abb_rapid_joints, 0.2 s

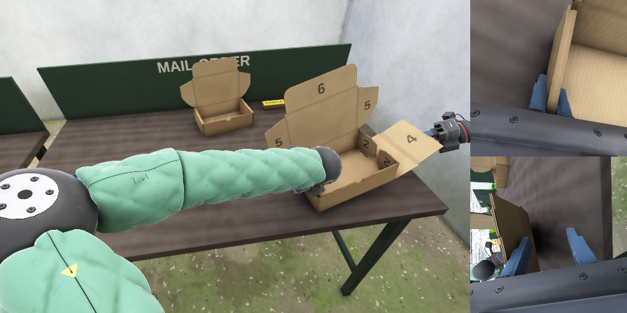R joints 81 71 -79 107 125 -44 28, 784 -317 902, 35 78 -52, 5 -57 -82, 55. L joints 115 36 -118 119 75 -56 97, 745 52 847, 44 -16 -88, 9 -97 23, 9. Torso joints 470. Base. Camera 312 350 1416, 73 -14 -67, -21 -98 -3
T_ROB_R: MoveAbsJ [80.6,71.0,-79.1,107.5,125.0,-43.9,28.3], vmax, fine, tool0;
T_ROB_R: g_MoveTo 55.4;
T_ROB_L: MoveAbsJ [115.5,36.0,-118.3,118.5,74.6,-55.7,96.6], vmax, fine, tool0;
T_ROB_L: g_MoveTo 8.6;
Set_torso [470.2];
Set_base [0.0,0.0,0.0];

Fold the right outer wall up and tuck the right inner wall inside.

T_ROB_R: MoveAbsJ [80.6,70.7,-79.1,108.0,124.6,-43.3,29.1], vmax, fine, tool0;
T_ROB_L: MoveAbsJ [117.4,31.3,-120.4,116.9,77.0,-61.8,95.5], vmax, fine, tool0;
T_ROB_L: g_MoveTo 0.7;
Set_torso [468.3];
Set_base [0.0,-0.1,0.0];
